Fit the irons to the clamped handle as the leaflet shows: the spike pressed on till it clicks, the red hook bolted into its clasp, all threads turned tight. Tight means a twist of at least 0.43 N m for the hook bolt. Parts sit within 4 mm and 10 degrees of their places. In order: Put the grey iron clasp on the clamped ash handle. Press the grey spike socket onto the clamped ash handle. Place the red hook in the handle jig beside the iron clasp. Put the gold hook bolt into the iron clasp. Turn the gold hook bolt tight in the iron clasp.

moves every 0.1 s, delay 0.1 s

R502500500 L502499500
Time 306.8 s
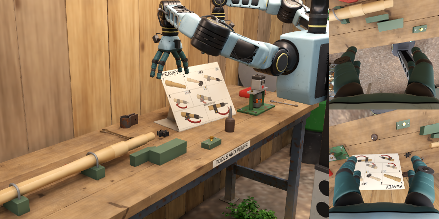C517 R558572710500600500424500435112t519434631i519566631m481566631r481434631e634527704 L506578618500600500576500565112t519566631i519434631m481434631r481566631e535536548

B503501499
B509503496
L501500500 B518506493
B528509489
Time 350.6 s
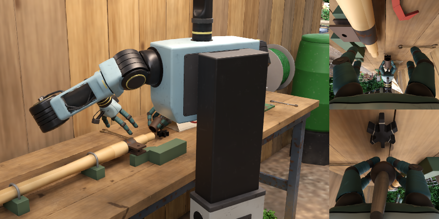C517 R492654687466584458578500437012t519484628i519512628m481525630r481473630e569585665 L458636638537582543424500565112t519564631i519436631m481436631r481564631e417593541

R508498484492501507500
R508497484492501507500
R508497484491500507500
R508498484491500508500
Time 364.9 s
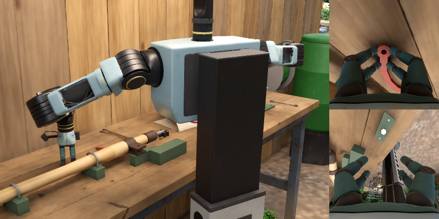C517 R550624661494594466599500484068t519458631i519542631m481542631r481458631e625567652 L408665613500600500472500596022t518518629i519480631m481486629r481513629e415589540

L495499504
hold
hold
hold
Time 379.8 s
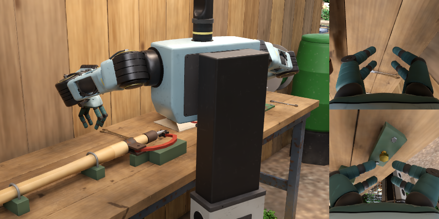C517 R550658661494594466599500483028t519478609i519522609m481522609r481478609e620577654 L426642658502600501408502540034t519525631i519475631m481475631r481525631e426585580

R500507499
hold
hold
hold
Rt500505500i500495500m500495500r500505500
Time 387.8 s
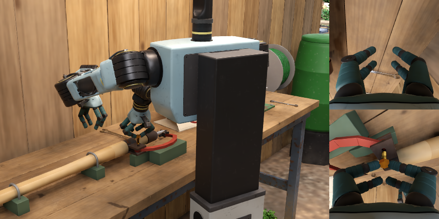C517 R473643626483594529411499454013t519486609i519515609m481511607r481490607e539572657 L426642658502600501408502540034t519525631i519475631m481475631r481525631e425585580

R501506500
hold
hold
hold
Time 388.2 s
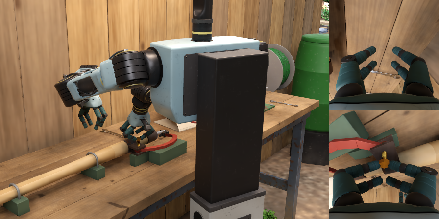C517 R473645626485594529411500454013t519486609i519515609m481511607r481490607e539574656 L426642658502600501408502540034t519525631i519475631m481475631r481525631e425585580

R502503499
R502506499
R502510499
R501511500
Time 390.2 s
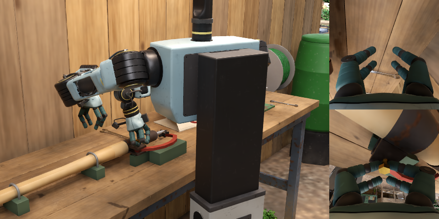C517 R481650618532594492523500597008t519489609i519513609m481512608r481489608e535588647 L426642658502600501408502540034t519525631i519475631m481475631r481525631e425585580

R493500490500574500500
R491500492500574500500i500499500e528521506
R490501495500574500500e530522505
R489501497500574500500e531522503
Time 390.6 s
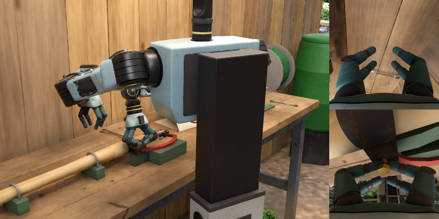C517 R478651615515594471589500546008t519488608i519513608m481512608r481488608e543594649 L426642658502600501408502540034t519525631i519475631m481475631r481525631e425585580

R488501500500574500500
R488500502500574500500
R489500505500574500500
R490500507500574501500
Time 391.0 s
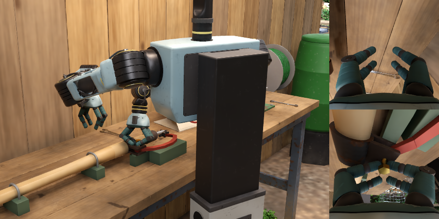C517 R473651615488595469593499463008t519488608i519512608m481512608r481488608e553601650 L426642658502600501408502540034t519525631i519475631m481475631r481525631e425585580

R493500509500574501500e518521488
R495500511500572501500
R497500510500564501500
R498500509500553501500
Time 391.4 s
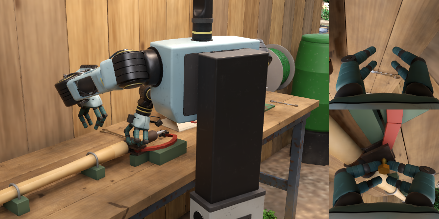C517 R470651618470595488534499406008t519488608i519512608m481512608r481488608e559607647 L426642658502600501408502540034t519525631i519475631m481475631r481525631e425585580

R500500505500534501500
hold
hold
R501501500501501500500
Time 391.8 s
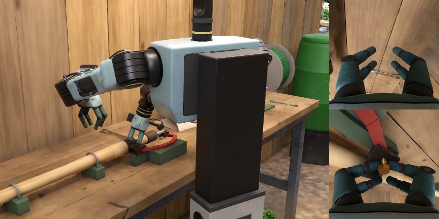C517 R470651621467594500496499400008t519488608i519512608m481512608r481488608e560611643 L426642658502600501408502540034t519525631i519475631m481475631r481525631e426585580

hold
hold
R501500499i500501500m500501500r500499500
R501499499t500495501i500505501m500505501r500495501
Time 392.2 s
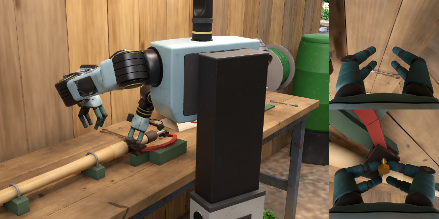C517 R470651621467594501495500400008t519488608i519512608m481512608r481488608e560611643 L426642658502600501408502540034t519525631i519475631m481475631r481525631e426585580

Rt500491501i500509501m500509501r500491501
Rt500490501i500510501m500509501r500490501
Rt500492500i500508500m500507500r500493500
Rt500494500i500506500
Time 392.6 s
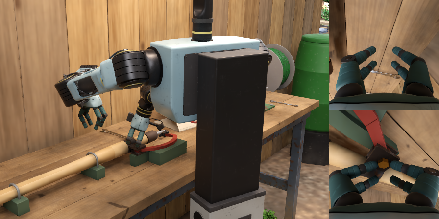C517 R470650621467594501495500400024t519480609i519520609m481520610r481480610e560611643 L426642658502600501408502540034t519525631i519475631m481475631r481525631e426585580

Ri500504500
R501499500i500501501
R502494500t500499501
R504488500500498499500t500500501
R509482501501494497500t500502501i500499500
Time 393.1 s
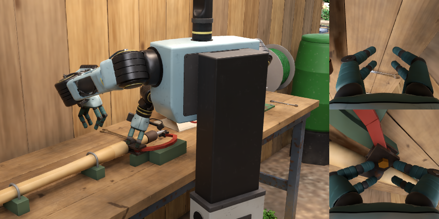C517 R470650621467594501495500400032t519475609i519524609m481523609r481478609e560611643 L426642658502600501408502540034t519525631i519475631m481475631r481525631e426585580

R515481503501491495500t500502500
R520486504502488493500
R522493505502486492500
R523498504502485491500
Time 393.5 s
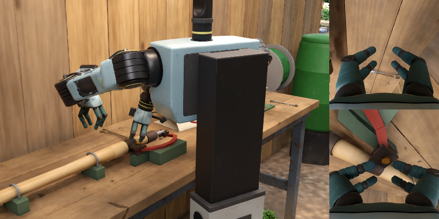C517 R474645621471596500504501400030t519477609i519523610m481523609r481478609e560609646 L426642658502600501408502540034t519525631i519475631m481475631r481525631e425585580

R523501504502484491500
R524502504502484491500
R523504504502484491500
R524507504502485490500
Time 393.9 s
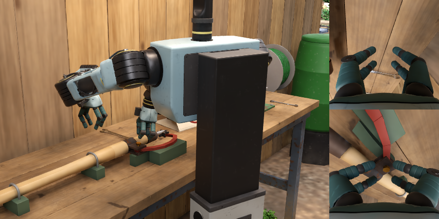C517 R481644623481598498522502402030t519477609i519523610m481523609r481478609e562606649 L426642658502600501408502540034t519525631i519475631m481475631r481525631e425585580

R523510504502485490500
R524512505502485491500
R523514504502485492500
R520516503502487493500
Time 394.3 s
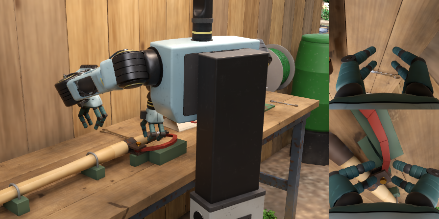C517 R489647625492600498539501408030t519477609i519523610m481523609r481478609e564605652 L426642658502600501408502540034t519525631i519475631m481475631r481525631e425585580

R515517502502490494500
R509518501501494496500
R505518500
R503515499
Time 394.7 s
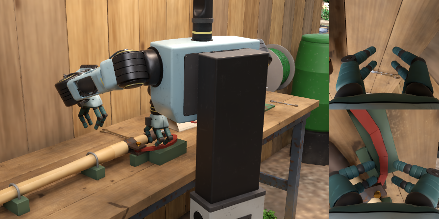C517 R495653626499600500551500414030t519477609i519523610m481523609r481478609e566604653 L426642658502600501408502540034t519525631i519475631m481475631r481525631e425585580

R502510500
hold
hold
hold
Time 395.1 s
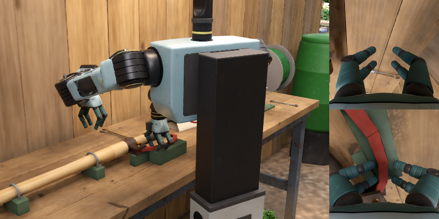C517 R495657626500600500552500414030t519477609i519523610m481523609r481478609e567605652 L426642658502600501408502540034t519525631i519475631m481475631r481525631e425585580

hold
R500496499t500501500i500499500m500499500
R501491499500499500500
R500483499500495500500
R500477500500490499500
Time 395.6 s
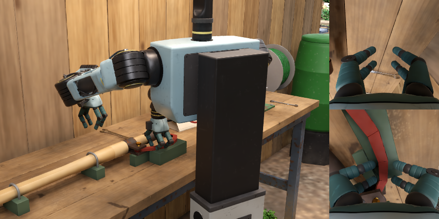C517 R495656626500600499552500415029t519478609i519522609m481522609r481478609e567605652 L426642658502600501408502540034t519525631i519475631m481475631r481525631e425585580

R499476500501481498500
R499478500501472497500
R498483500501465496500
R497487500500461496500
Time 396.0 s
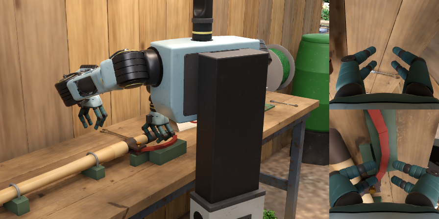C517 R495648626502600501570499429028t519478609i519522609m481522609r481478609e564601654 L426642658502600501408502540034t519525631i519475631m481475631r481525631e426585580

R496490500500459496500
R495492500500459496500
R494493500500459497500
R494494500500459496500
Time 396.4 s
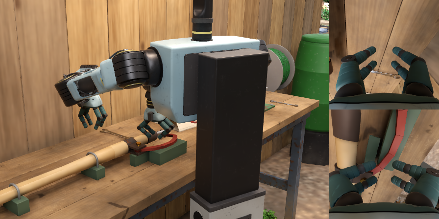C517 R493645626506600503595495469028t519478609i519522609m481522609r481478609e559596657 L426642658502600501408502540034t519525631i519475631m481475631r481525631e425585580

R493494499499459496500
R493495499499459496500
R492495499499459496500
R492496498499458496500e486490499
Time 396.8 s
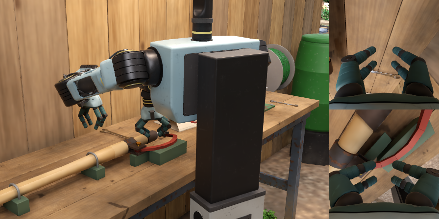C517 R490643626509599506598490516028t519478609i519522609m481522609r481478609e554591658 L426642658502600501408502540034t519525631i519475631m481475631r481525631e425585580

R491496498499458496500
R492496498499459496500
R492495499499459495500
R491494499499459495500
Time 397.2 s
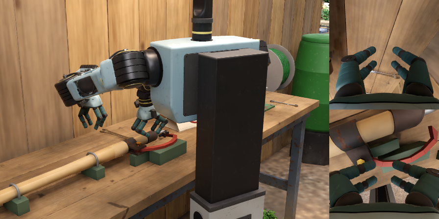C517 R487642626510599509579486560028t519478609i519522609m481522609r481478609e549587657 L426642658502600501408502540034t519525631i519475631m481475631r481525631e425585580

R491494499499459495500
R491494498499459494500
R492494499499459494500
R493493498499459493500
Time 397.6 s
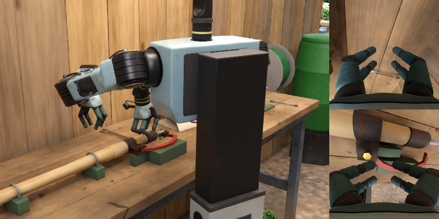C517 R484640626512598514541483590028t519478609i519522609m481522609r481478609e544582657 L426642658502600501408502540034t519525631i519475631m481475631r481525631e425585580

R493493499499459493500
R493493499499460492500
R494493499499460491500
R494492499499460491500e489491495
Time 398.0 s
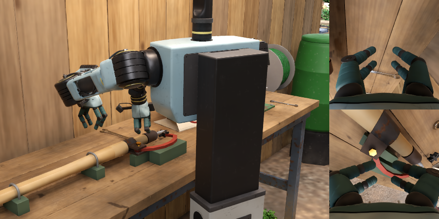C517 R481638626513597518494482598028t519478609i519522609m481522609r481478609e540578655 L426642658502600501408502540034t519525631i519475631m481475631r481525631e425585580

R495493499499460491500
R496493499499460490500
R497495499499460489500
R498496499499460488500
